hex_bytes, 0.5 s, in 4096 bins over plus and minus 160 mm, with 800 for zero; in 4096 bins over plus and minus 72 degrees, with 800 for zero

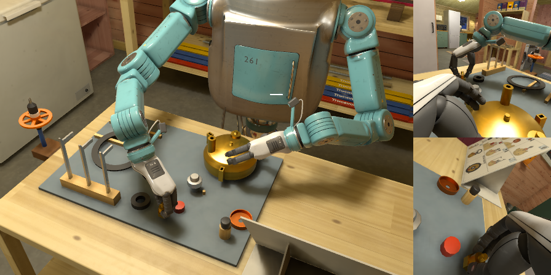R -93 743 637, 0 100 0, 60 0 -80, 14, tips 15 31 124, 21 59 125, 4 60 125. L 102 704 802, -54 66 52, 74 8 67, 66, tips 15 -6 124, 21 -87 126, 4 -88 125. Base. Camera 792, 1 64 77, 100 -1 0

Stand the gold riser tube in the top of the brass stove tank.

AA67AA54E7FE805495FF47FE83A7ED7FF7EA8008097EE7F780080080080080080053C800800800800800800800800800800800800
